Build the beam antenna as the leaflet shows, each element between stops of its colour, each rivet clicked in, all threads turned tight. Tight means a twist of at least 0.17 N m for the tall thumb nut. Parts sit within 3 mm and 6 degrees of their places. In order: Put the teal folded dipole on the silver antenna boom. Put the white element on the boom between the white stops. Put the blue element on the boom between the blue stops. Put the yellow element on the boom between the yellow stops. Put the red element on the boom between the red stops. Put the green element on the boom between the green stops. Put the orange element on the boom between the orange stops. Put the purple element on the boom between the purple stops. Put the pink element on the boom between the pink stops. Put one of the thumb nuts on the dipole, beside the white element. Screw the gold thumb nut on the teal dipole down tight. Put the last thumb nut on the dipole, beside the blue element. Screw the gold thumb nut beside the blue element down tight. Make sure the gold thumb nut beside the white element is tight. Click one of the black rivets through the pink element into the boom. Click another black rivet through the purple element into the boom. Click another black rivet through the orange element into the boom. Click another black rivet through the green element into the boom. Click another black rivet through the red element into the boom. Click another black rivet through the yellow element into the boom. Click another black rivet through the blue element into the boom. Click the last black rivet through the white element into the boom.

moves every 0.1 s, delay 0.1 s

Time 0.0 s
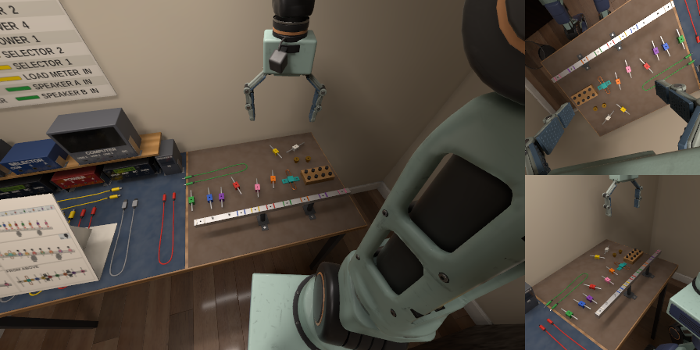C552 R512577355500600500400500503138e534501270 E502552

hold
E510500
E536500
E568500
E594500
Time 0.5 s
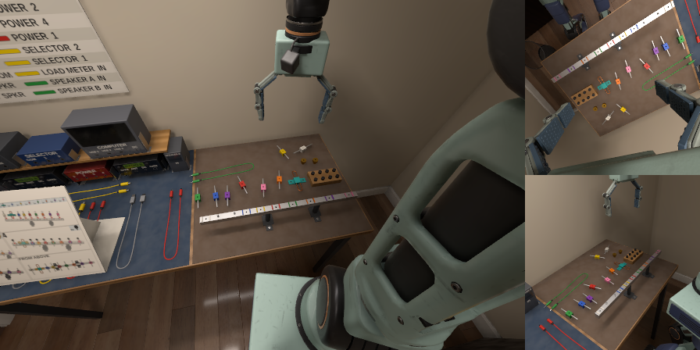C552 R522577354500600500401500511138e537501268 E507552

E602500
E589500
E557500
hold
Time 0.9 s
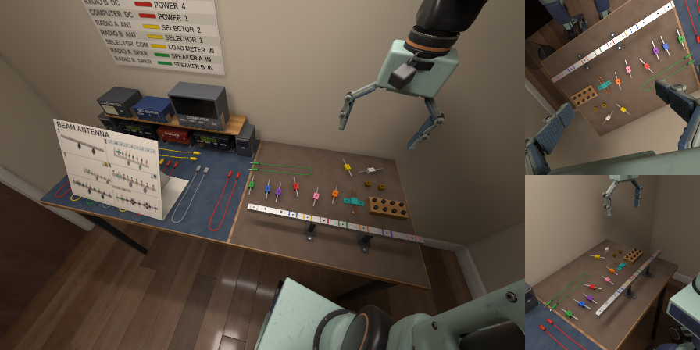C552 R569577336500600500413500549138e549501250 E530552

hold
hold
hold
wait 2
R504511502500499500500
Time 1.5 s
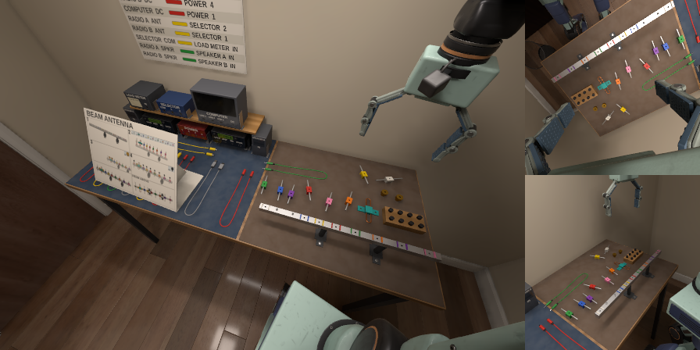C552 R575577331500600500416500554138e550501247 E533552

R509524504500498500460
R514538506500496500460
R517547507500495500460
R518550508500495500460
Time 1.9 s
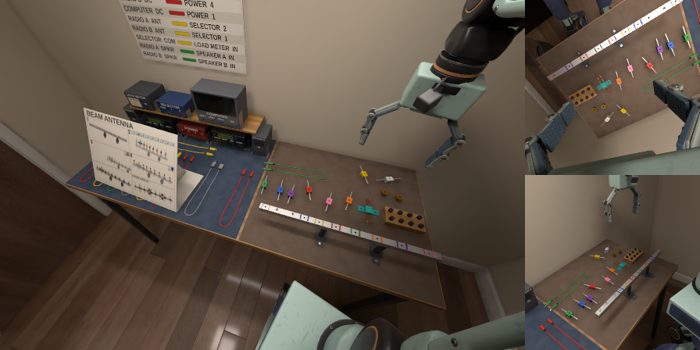C552 R579586333500600500414500552129e553501250 E533552

R518551508501495500460
R518550508501495499460
R518551508501495499460
R518552508500495500471
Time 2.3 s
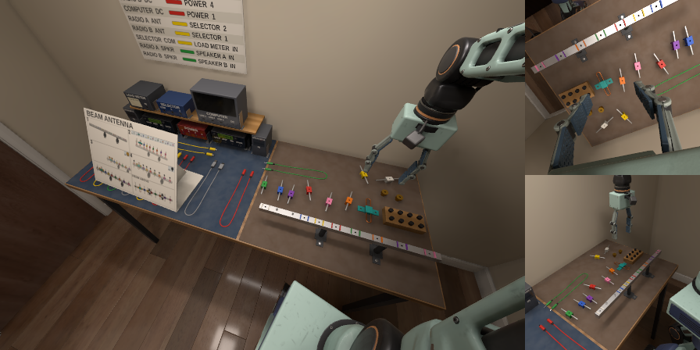C552 R585606336499600500411499546080e562505259 E533552

R519550508500495500500
R519550508501495499500
R518551508501495499500
R517550508501495499500
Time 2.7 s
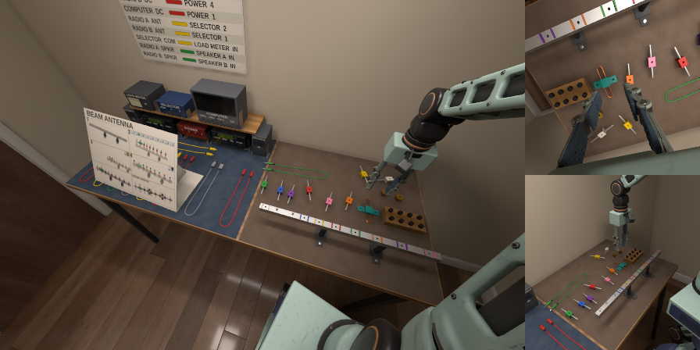C552 R593628339499600499408500539044e573512271 E533552

R517547508501495499500
R514535506501496500500
R509523503500498500500
R504511501500499499500
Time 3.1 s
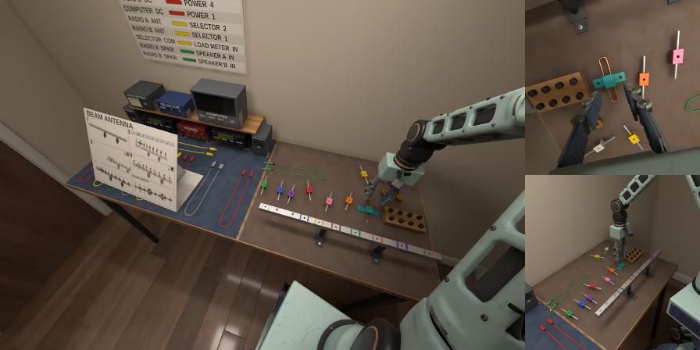C552 R601651343499600500405499531044e582522281 E533552

R501503501
R500500500
hold
R500501500500500500492
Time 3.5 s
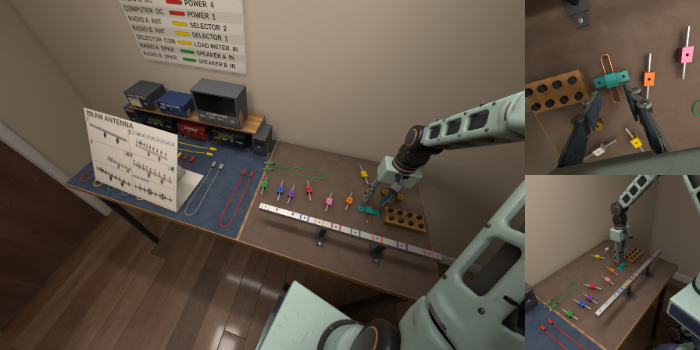C552 R602654343500600500405500531044e583523283 E533552

R500507501
R500514501
R500517501
R500517501
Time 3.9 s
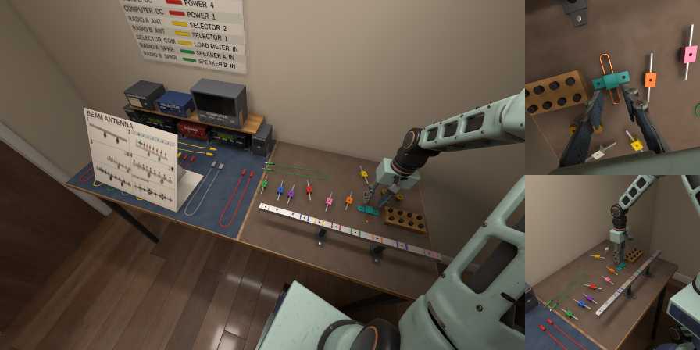C552 R602657344500600500405500531036e584525284 E533552

R500514500501500500500
R500511500
R500506499
R500502500
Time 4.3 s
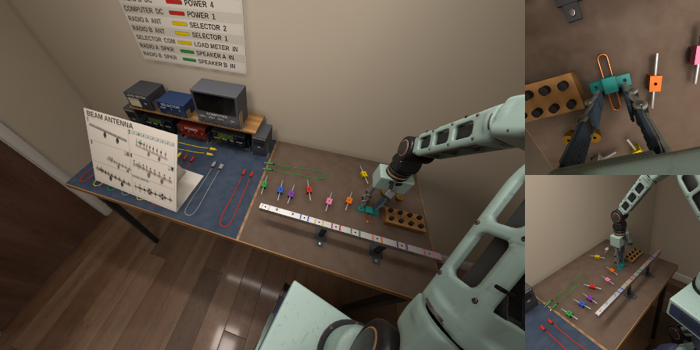C552 R602663344500600500405500530036e585528287 E533552

hold
R500500501500500500481
hold
R500500500
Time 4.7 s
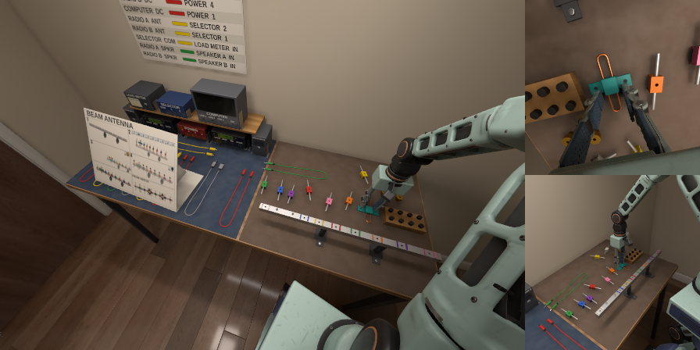C552 R602664344500600500405500530035e586528287 E533552

hold
hold
hold
hold
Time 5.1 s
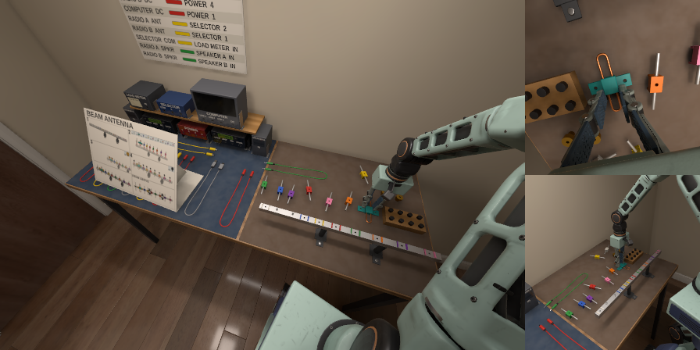C552 R602664344500600500405500530025e586528287 E533552

R500500500500500500490
hold
hold
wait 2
R498490500e500495494
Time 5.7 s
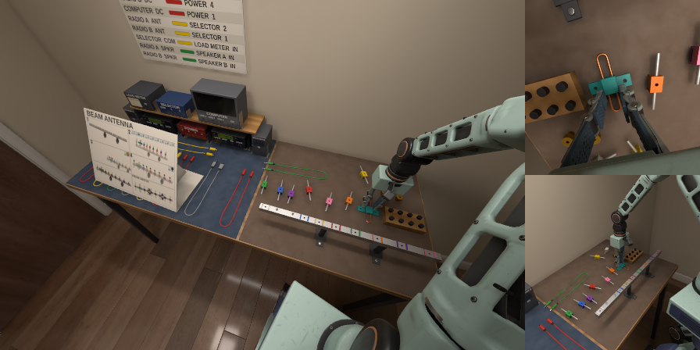C552 R602664344500600500405500530024e586528287 E533552

R494480499
R481477496
R466479495
R456479494
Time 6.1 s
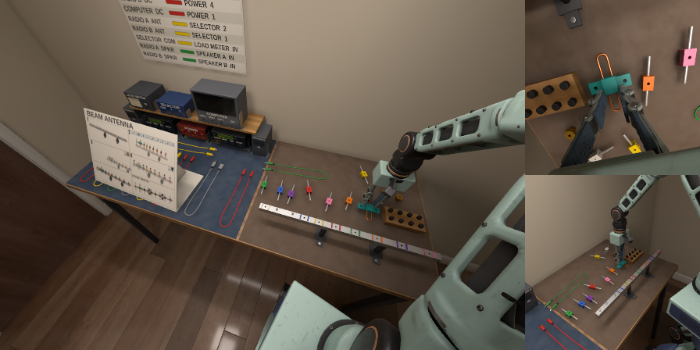C552 R598657343500600501405500530024e583524283 E533552

R452478493
R451477493
R450477493
R451478492
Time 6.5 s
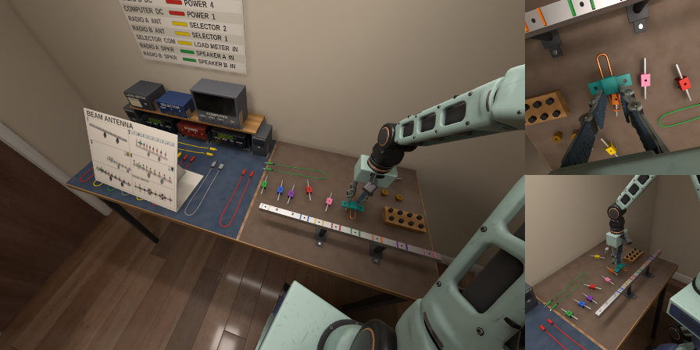C552 R578647340501600501405500530024e570515278 E533552

R452478492
R452478493
R450478493
R449480493
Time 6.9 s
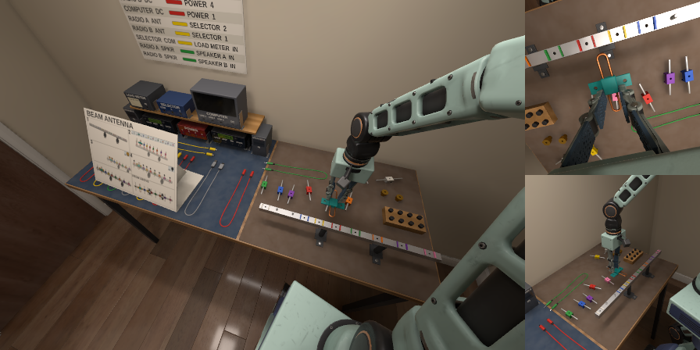C552 R558638337501600501405500530024e559508271 E533552

R448482492
R448489492
R448496492
R455502494
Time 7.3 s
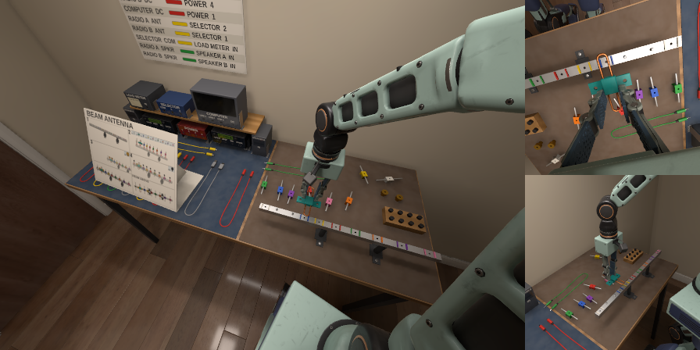C552 R535630333501600500405501530024e551505266 E533552

R464506495
R479509497
R492510499
R499507500
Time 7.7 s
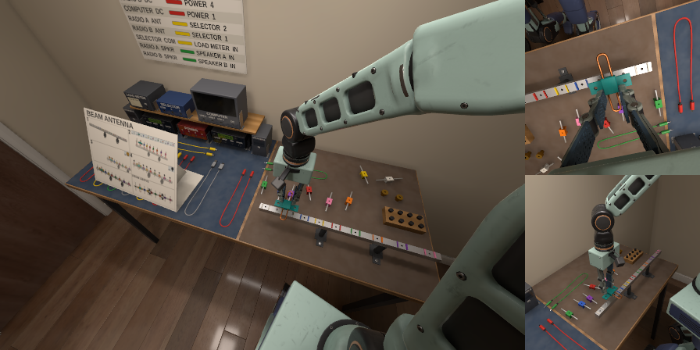C552 R520632330501600500405501530024e547506269 E533552

hold
hold
hold
R500506499
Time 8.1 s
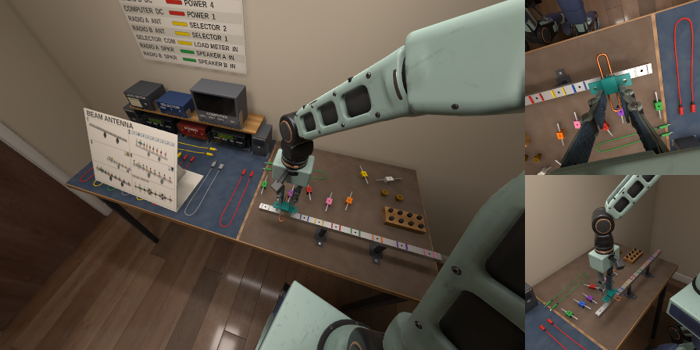C552 R519634330500600500405500530024e547507270 E533552

R501512498
R501512499
R500508500
R500506500
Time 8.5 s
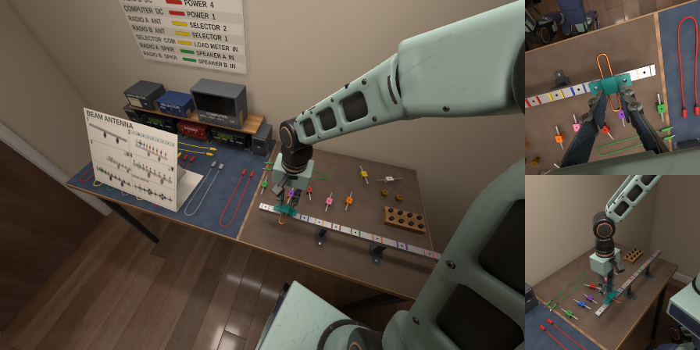C552 R520638330500600500405500530024e547508272 E533552

R500506500
R500505500
R500504500
R500503500
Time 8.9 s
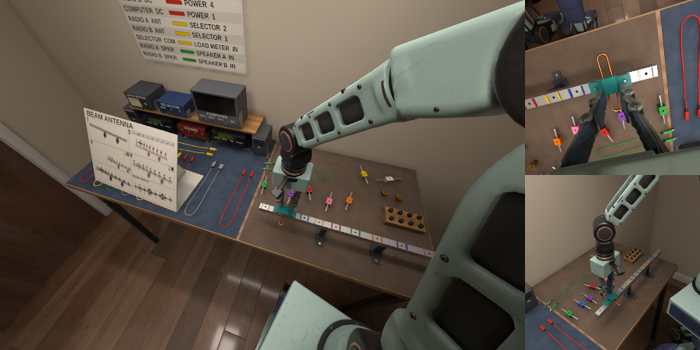C552 R520641330500600500405500530024e547508274 E533552

hold
hold
R500500500500500500510
R500500500500500500508
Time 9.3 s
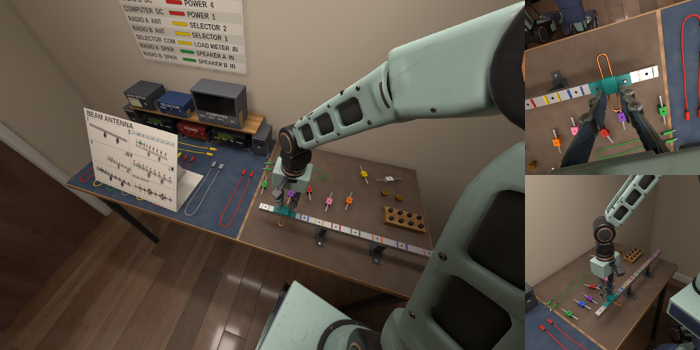C552 R520641330500600500405500530024e547509274 E533552

hold
hold
R500498500
R500489500500501500500
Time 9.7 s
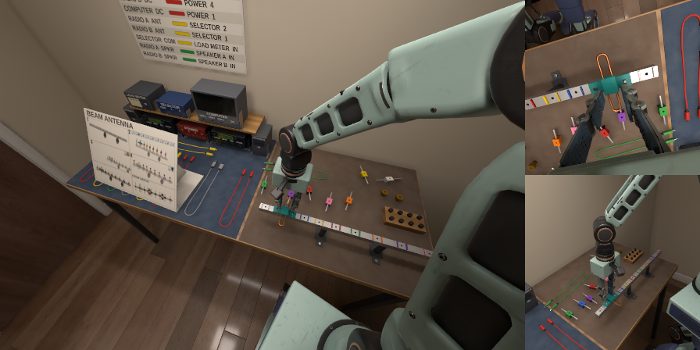C552 R520641330500600500405500530033e547509274 E533552

R502478501500503500497
R513472505500507500500
R526472510500510500500
R539481515500513500500
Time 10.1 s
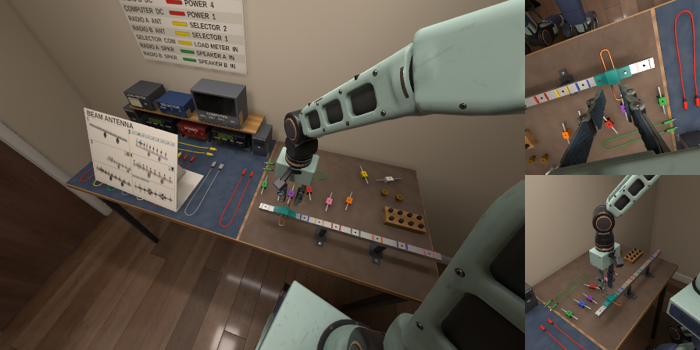C552 R522633331500600500406500535030e547506269 E533552

R546492518500514500500
R550501519500514500500
R550505519500513500500
R550507519500513500500
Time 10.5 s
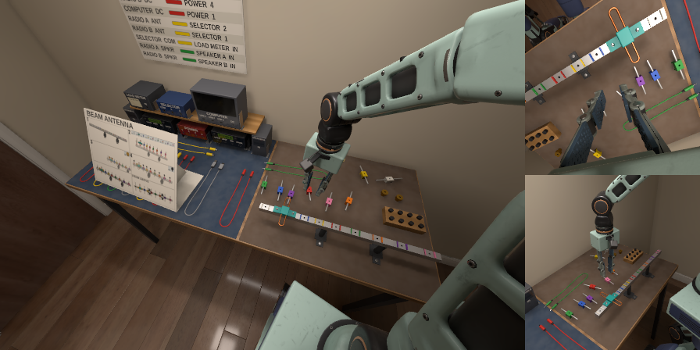C552 R543629339500600500417500555030e552506268 E533552

R549508519500513500500e520510516
R548510519500514499500e521512517
R549512519500514499500
R548513518501513499500
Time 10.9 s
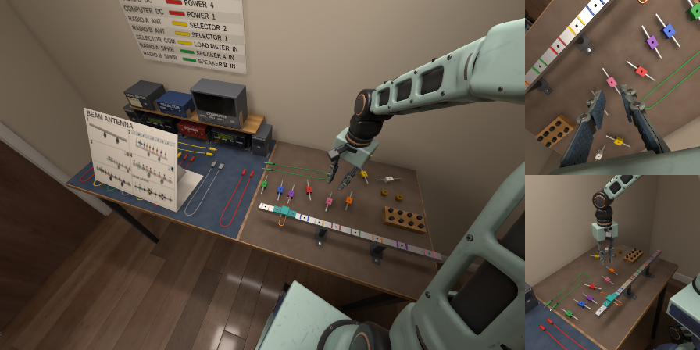C552 R564633348499600499430500571030e560511276 E533552

R547513518501513499500
R548513518501514499500
R547514519500513499500
R548513519500513499500
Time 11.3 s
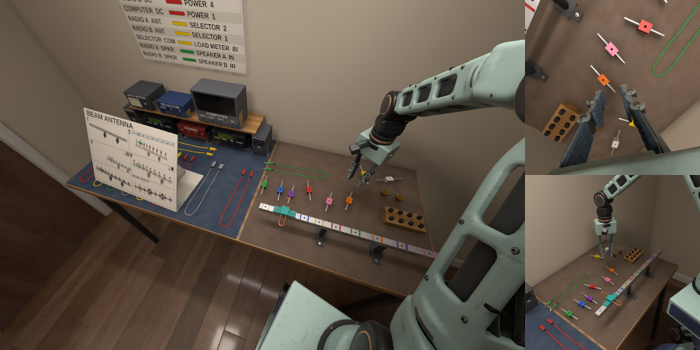C552 R585638356500600500445500584030e569518284 E533552

R548513519501513500500
R548514518501514500500
R547514518501514499500
R548513519501514499500
